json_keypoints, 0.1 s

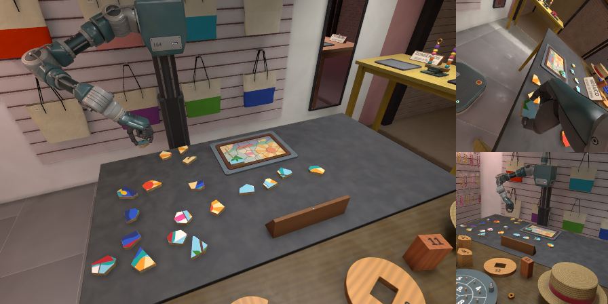R 421 -148 74, 0 -1 -100, -1 100 -1, 25, tips 15 18 124, 15 71 126, 6 44 64, -10 42 58, -22 41 52. Base. Camera 1273 -30 562, -79 21 -58, 28 96 -3
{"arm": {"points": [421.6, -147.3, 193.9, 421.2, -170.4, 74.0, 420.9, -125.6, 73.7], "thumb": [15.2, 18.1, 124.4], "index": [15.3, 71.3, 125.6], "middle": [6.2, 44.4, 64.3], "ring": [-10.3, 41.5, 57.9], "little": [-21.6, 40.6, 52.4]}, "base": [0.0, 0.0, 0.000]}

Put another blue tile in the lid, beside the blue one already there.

{"arm": {"points": [400.1, -95.3, 195.4, 407.2, -109.0, 75.4, 392.3, -83.1, 75.3], "thumb": [15.2, 25.8, 123.4], "index": [16.0, 63.8, 124.4], "middle": [6.2, 44.7, 64.1], "ring": [-10.6, 41.8, 57.6], "little": [-21.2, 40.3, 52.4]}}
